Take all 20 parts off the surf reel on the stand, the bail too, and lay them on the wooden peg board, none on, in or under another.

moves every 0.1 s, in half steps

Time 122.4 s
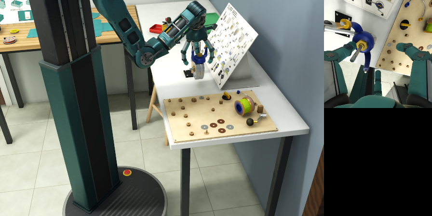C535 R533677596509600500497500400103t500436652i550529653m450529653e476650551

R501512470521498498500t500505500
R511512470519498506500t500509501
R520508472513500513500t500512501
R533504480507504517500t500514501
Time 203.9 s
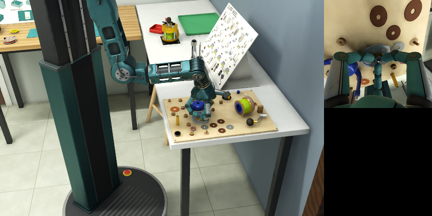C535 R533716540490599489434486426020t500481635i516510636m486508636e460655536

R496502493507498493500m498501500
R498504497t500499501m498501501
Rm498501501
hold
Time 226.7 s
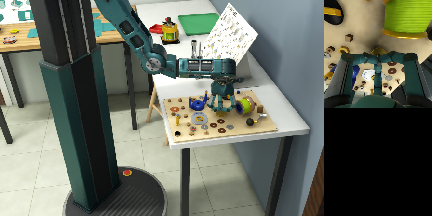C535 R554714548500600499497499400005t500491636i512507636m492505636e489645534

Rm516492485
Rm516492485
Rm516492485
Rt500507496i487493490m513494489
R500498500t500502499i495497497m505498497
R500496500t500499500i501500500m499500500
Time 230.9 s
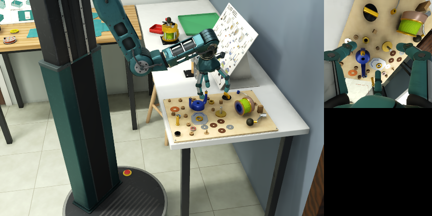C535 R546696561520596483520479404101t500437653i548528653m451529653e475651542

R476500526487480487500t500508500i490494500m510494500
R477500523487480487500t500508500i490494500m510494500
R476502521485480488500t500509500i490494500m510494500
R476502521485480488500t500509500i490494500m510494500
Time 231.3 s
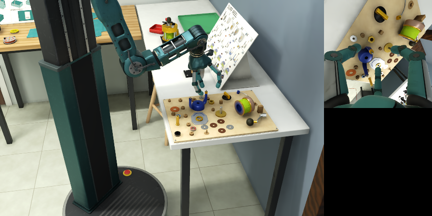C535 R541696566530593477530468410079t500446653i538522653m461523653e468653543

R474502522485480488500t500509500i489494500m511494500
R474504522488480489500t500512500i489494500m511494500
R476504521488480489500t500512500i489494500m511494500
R475504520487478487500t500513500i490494500m511494500
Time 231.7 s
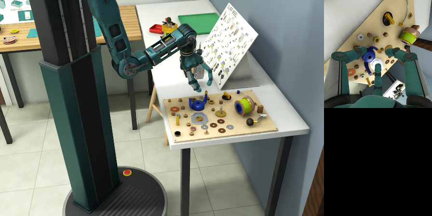C535 R536696571544586473541454421047t500461653i524514653m475514653e461655544

R475504520487478487500t500513500i495497500m505497500
R476506519488480489500t500513500i496498500m505497500
R476506519488480489500t500505499i494497498m506496498
R476504519487478487500t500516493i478487488m523487488
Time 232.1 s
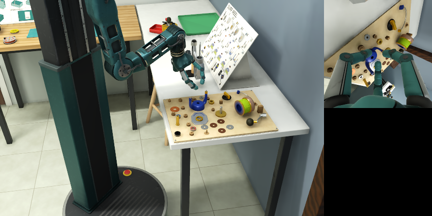C535 R531697575555579473548443433027t500474652i517510652m483510652e455656542

R477504520487478487500t500505500i499500500m501500500
R479504519488480486500t500512496i489494494m511493494
R478504517488480486500t500496503i511506505m489506505
R478504517488480486500
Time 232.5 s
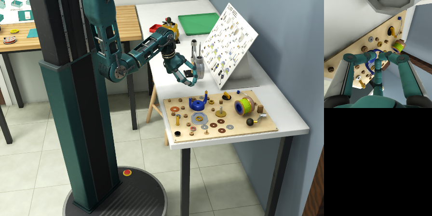C535 R526698579567570475551432447012t500482651i511506649m489507650e450656540

R481504518490480485500
R482506517490480485500t500498501
R484504516488480486500
R485502517488480486500
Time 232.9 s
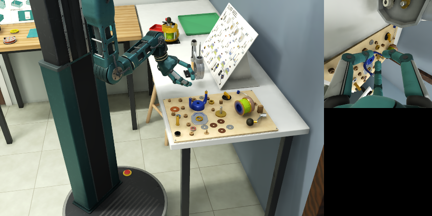C535 R523698583578560481550423461026t500478652i518510652m482510652e446656536

R485504517490480485500
R488504518490480485500
R490502517489480483500
R494502519490480482500
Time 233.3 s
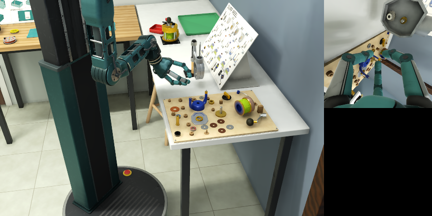C535 R521699587586550487546415473026t500478652i518510652m482511652e445656533

R496504519490482482500
R497504521489482483500
R498504526489482483500
R500506529489480483500
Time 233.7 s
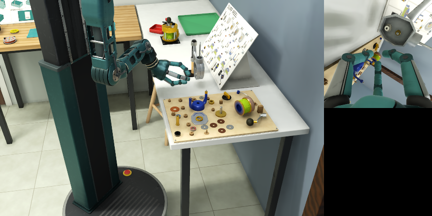C535 R520699593593536497536407488026t500478652i518510652m482511652e445656532

R504506531487480485500
R506508534487482485500
R508508536488482486500
R508508536487484487500
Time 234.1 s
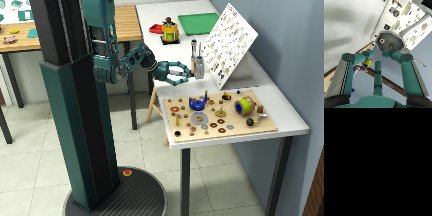C535 R522701600596526508526403501026t500478652i518510652m482511652e446656535

R509508535488486489500
R509508530490488492500
R507506522494490495500
R503502512496494498500
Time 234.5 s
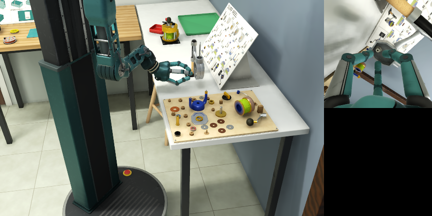C535 R524702606597521514520402510026t500478652i518510652m482511652e448656540

hold
R500500500500500500500
hold
Rt500494500i496498500m504497500
hold
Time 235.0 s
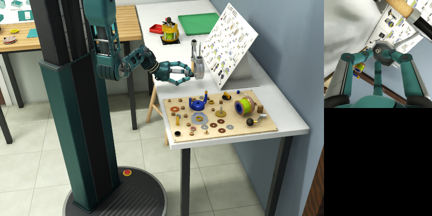C535 R524702607597521514520402510026t500477652i518510652m482510652e448656541

hold
Ri498499500
hold
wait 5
R506508501501500497500
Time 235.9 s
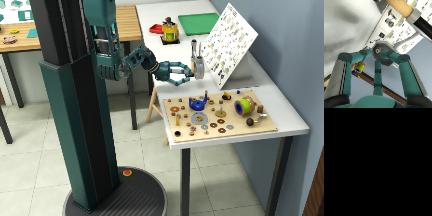C535 R524702607597521514520402510023t500473652i514508652m486508652e448656541

R510516500500500493500
R514516503502500492500
R517514503
R518508502501500497500
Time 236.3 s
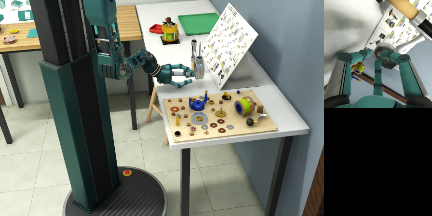C535 R527705607598516514515402509023t500472652i514508652m486508652e449656543

R518502502
R517500503
R514500503
R508500502
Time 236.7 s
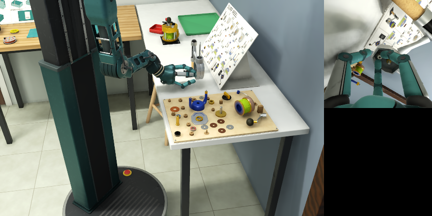C535 R530705608598515514514401509023t500472652i514508652m486508652e450656545

R507500500
Rm500500501
R503500501
Rm497502502
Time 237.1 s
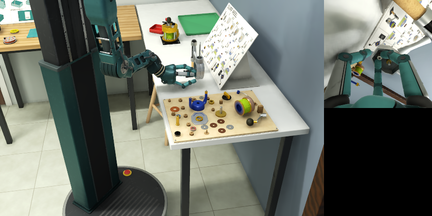C535 R531705608598515514514401509022t500473652i514508652m488507652e451656545

Rm496502502
Rt500503500i498499500m499500500
Rt500505500i496498500
Rt500505500
Rt500505500i501500500
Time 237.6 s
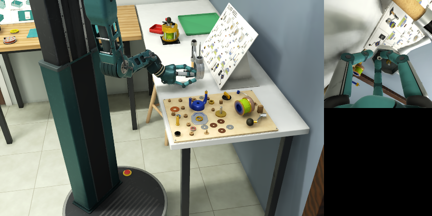C535 R531705608598515514514401509019t500477652i513508653m487507652e451656545

Rt500505500i500500499
Rt500507497i490494494m507496496
Rt500521488i471484480m526485482
Rt500534477i458476460m538478463
Rt500537474i455474452m541477457
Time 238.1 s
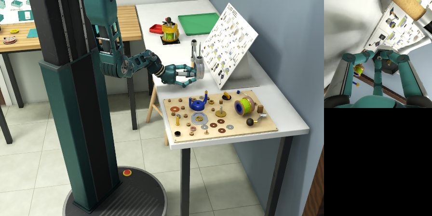C535 R531705608598516514514401509015t500480652i513508653m489506651e451656545

Ri454474451m540477458
Rt500528479i457475454
hold
hold
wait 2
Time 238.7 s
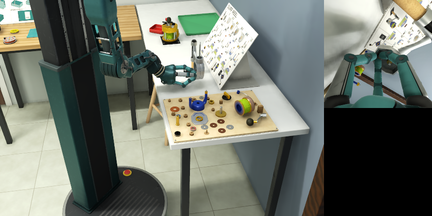C535 R531706608598516514515402509008t500487648i511506652m491505650e451656545

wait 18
Ri457476454
hold
hold
hold
hold
hold
hold
hold
hold
hold
hold
hold
hold
hold
Ri457476455
Ri457476455
Ri457476455
hold
Ri457476455
Ri457476455
Ri457476455
Ri457476455
Ri457476455
Ri457476455
Ri457476455
Ri457476455
Ri457476455
Ri457476455
Ri457476455
Ri457476455
Ri457476455
Ri457476455m539478458
R503498501i457476455
Ri457476455
Ri457476455
Ri457476455
R501498502i457476455
R500498500i457476455
Ri457476455
Ri457476455
R498498501i457476455
R497498499i457476455
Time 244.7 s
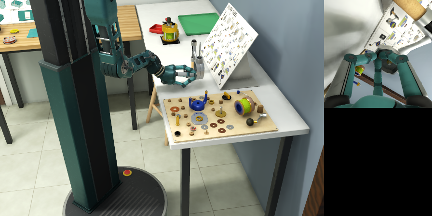C535 R530706608598516514515401509008t500487648i511506652m491505650e450656545

Ri457476455
Ri457476455
R496498501i457476455
Ri457476455
Ri457476455
Ri457477455
Ri457477455
Ri457477455
R499498498500500500500i457477455
Ri457477455
Ri457477455
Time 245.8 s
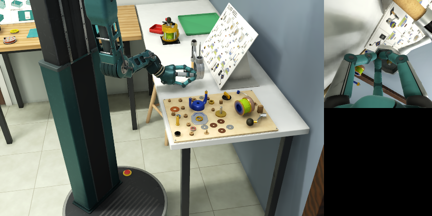C535 R530706608598516514515401509007t500487648i511506652m491505650e450656545

Ri457477455
Ri457477455
Rt500525483i461479463m536479465
Rt500520488i465482471m531482473
Rt500495505i504502501m494503503
Rt500494505i505503501m493504503
R500500500t500493505m492505504
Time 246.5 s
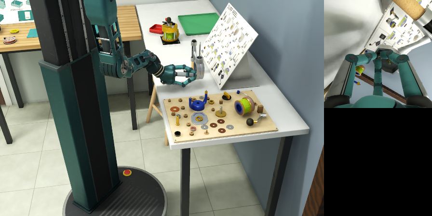C535 R530705607598516514514401509012t500486651i513508652m488507651e450656545

Ri504502500m494503502
R503502501499500503500t500494503i501500500m499501500
R503500501498500511500i499500500m501499499
R502498499497500517500t500495502
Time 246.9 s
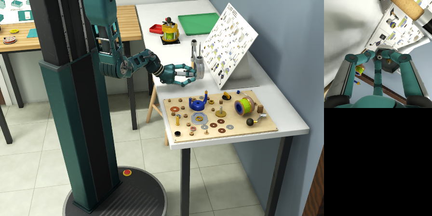C535 R530705608597519514518402510021t500481654i516509653m484509653e450656545

R500498500498500518500
R497500499498500518500
R499498498498500518500t500503498m501500500
R500498500497500517500
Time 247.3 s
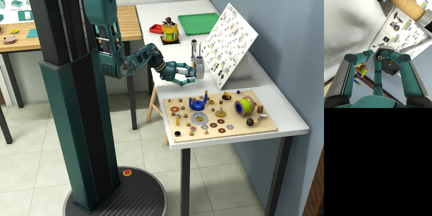C535 R529705607594531514529405511021t500479655i515509653m485509652e451656544

R504500502497500514500t500503498
R506500501498500508500
R503500501
hold
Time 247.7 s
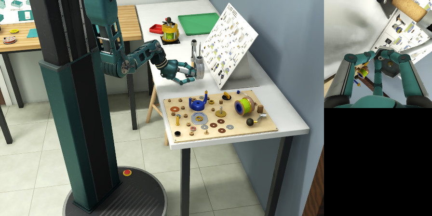C535 R530705608591539513537408513017t500483652i515509653m486508652e452656546

hold
Rm498501501
hold
R503500501
R504500499m498501501
hold
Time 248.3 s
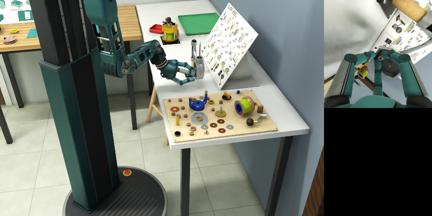C535 R530705608591539513537408513017t500483652i515509652m486508652e452656546

Rm497502501
hold
Rt500502500i498499500m500500501
Rt500501500i498499499m500500501
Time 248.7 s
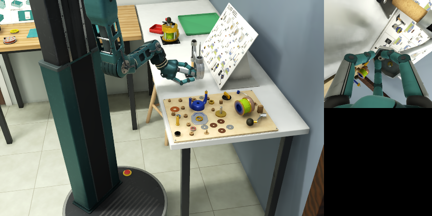C535 R530705608591538513537408513016t500483652i515509653m487508652e452656546

Rt500504498i494497497m504497498
R502500499
Rt500504499i495497498m504497498
Rt500502500i495497498
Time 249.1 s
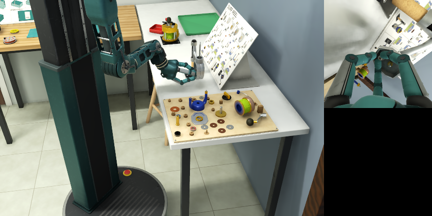C535 R530705608591538513537408512011t500487651i513508652m488507651e452656546

hold
hold
hold
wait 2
R500500500
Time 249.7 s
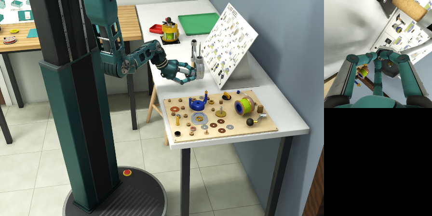C535 R530705608591539513537408513010t500488651i513507652m488507652e452656546

R497500499
hold
R496500501
R494500499
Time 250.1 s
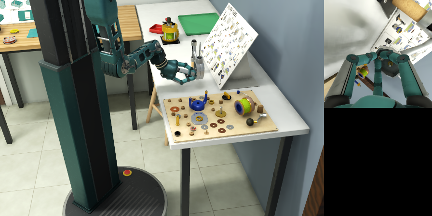C535 R530705607591539513537408512010t500488651i513507652m488507652e452656545

hold
hold
hold
hold
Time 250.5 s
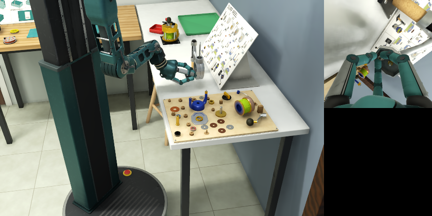C535 R529705607591539513537408512010t500488651i513507652m488507652e451656545

R499500498
R497500499
R496500501
R494500499
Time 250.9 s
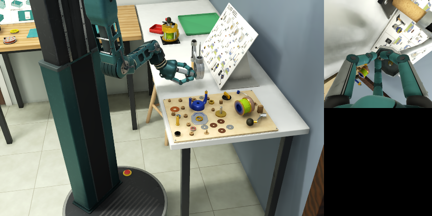C535 R529705607591539513537408512010t500488651i512507652m488507652e451656545

R494500499
R494500499
R493498497
R491498497
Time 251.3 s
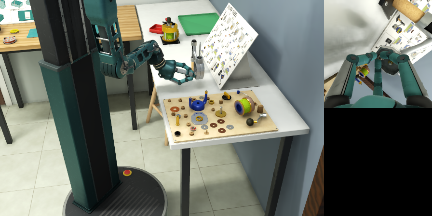C535 R527705607591539513537408513010t500488651i512507652m488507652e451656544

R483500497
R476500497501502502500
R472498495508506504500
R474498494513510508500
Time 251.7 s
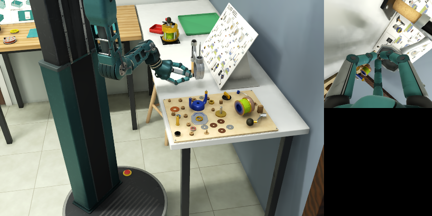C535 R523705606591540512539408510010t500488651i512507652m488507652e449656542

R480498492517514510500
R486496490521520513500
R491494487526524516500
R493492483528526520500
